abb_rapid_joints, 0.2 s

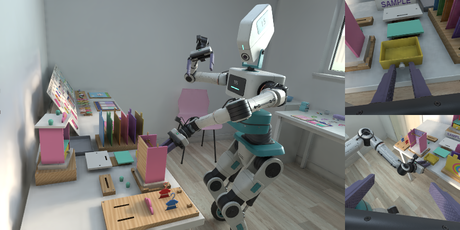R joints 81 43 -24 123 -69 93 39, 346 -81 1178, 23 73 -64, 77 -54 -35, 128. L joints 83 32 -118 102 18 -71 -67, 610 189 777, 79 18 -59, 22 -98 0, 29. Torso joints 297. Base. Camera 784 1212 1305, -22 -93 -29, -98 20 9
T_ROB_R: MoveAbsJ [80.7,43.4,-23.9,122.9,-69.4,93.2,39.4], vmax, fine, tool0;
T_ROB_R: g_MoveTo 128.0;
T_ROB_L: MoveAbsJ [83.3,31.8,-117.9,101.7,18.1,-71.4,-66.7], vmax, fine, tool0;
T_ROB_L: g_MoveTo 28.8;
Set_torso [296.6];
Set_base [0.0,0.0,0.0];

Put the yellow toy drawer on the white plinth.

T_ROB_L: g_MoveTo 0.3;
Set_base [0.2,0.0,0.0];
